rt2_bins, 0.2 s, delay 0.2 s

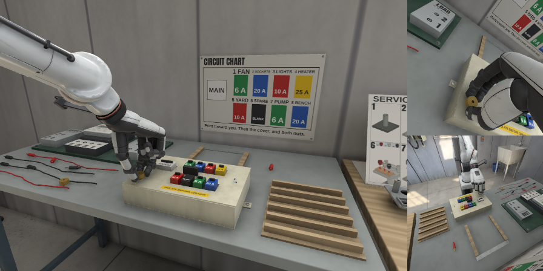R 527 31 905, 1 0 -100, 100 1 1, 16, tips 18 47 176, 34 84 178, 8 85 177, -14 58 88, -30 57 79. Base. Camera 108 -402 1189, 84 46 -30, 47 -88 -1

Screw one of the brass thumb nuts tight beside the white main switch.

0 128 128 128 128 129 97 254 129 128 127 128 128 128 128 128 128 128 128 126 128 129 126 128 128 128
